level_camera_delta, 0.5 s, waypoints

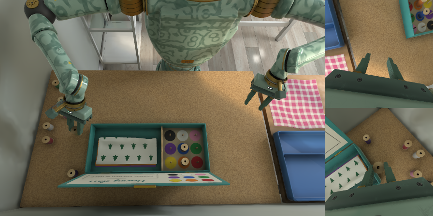R -311 722 194, -22 85 -48, -92 -1 39, 28. L 389 699 298, -16 93 -34, -91 -1 42, 48. Base. Camera 842, 3 93 37, 100 -3 0

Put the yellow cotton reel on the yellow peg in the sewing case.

R688500446500467499495 L500500500 B500500500
